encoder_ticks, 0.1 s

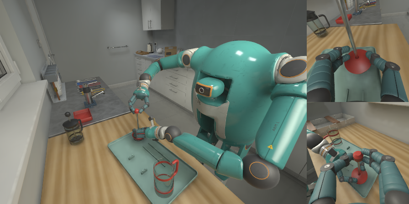R joints 7 76 -13 132 -103 23 -100, 415 -197 188, 59 69 -42, 76 -65 1, 18, tips 0 -18 145, 12 16 146, -12 17 146. L joints 51 22 -66 95 -144 23 -93, 413 -193 61, 29 -88 -38, -95 -22 -20, 37, tips 0 28 146, 12 -27 147, -12 -27 147. Torso joints 476. Base. Camera 645 387 546, -44 -78 -45, -86 50 -4
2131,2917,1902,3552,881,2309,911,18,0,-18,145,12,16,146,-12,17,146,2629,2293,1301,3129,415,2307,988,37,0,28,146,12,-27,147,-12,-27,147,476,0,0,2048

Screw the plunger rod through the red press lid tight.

2133,2923,1907,3553,888,2313,914,2,0,-9,142,12,10,143,-12,11,144,2630,2294,1302,3130,415,2308,988,38,0,28,146,12,-27,147,-12,-27,147,476,0,0,2048
